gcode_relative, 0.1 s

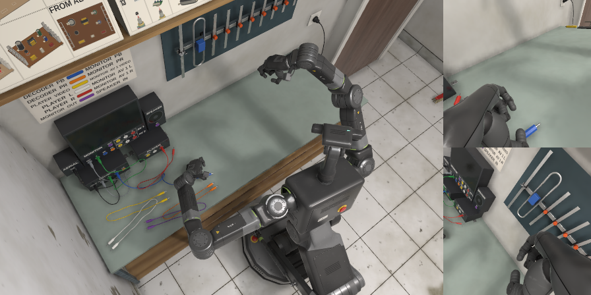R 500 58 528, 0 0 -100, 87 50 0, 8, tips 18 31 106, 18 64 108, 7 43 74, -10 40 66, -22 39 60. L 432 365 35, -12 -48 -87, -94 33 -5, 21, tips 17 -21 107, 17 -70 108, 6 -43 74, -10 -40 66, -21 -39 59. Base. Camera -143 668 1604, 37 -25 -89, -45 -89 6

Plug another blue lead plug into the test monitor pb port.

T1 G91 G1 X0.0 Y0.0 Z0.0 A0.0 B0.0 C0.0 S8.4
T2 G91 G1 X-1.5 Y1.3 Z-1.0 A0.4 B0.3 C0.0 S9.4
T2 M100 (index) 0.3 -1.4 0.2
